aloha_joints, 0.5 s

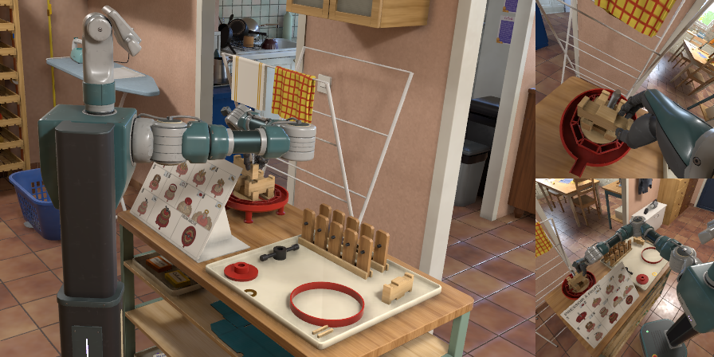R joints 82 74 -87 107 49 -73 98, 565 -379 184, 19 15 -97, 60 -80 0, 19, tips 15 31 124, 24 64 125, 6 64 125, -10 43 56, -22 41 51. Torso joints 751. Base. Camera -1501 -371 903, 94 -3 -35, -1 -100 5
[1.430, 1.294, -1.522, 1.867, 0.850, -1.271, 1.705, 0.20, 0.015, 0.031, 0.124, 0.024, 0.064, 0.125, 0.006, 0.064, 0.125, -0.010, 0.043, 0.056, -0.022, 0.041, 0.051, 0.751, 0.000, 0.000, 0.000]

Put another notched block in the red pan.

[1.413, 1.280, -1.531, 1.844, 0.816, -1.265, 1.712, 0.04, 0.016, 0.049, 0.118, 0.023, 0.056, 0.122, 0.006, 0.056, 0.121, -0.010, 0.043, 0.056, -0.021, 0.041, 0.051, 0.751, 0.000, 0.000, 0.000]
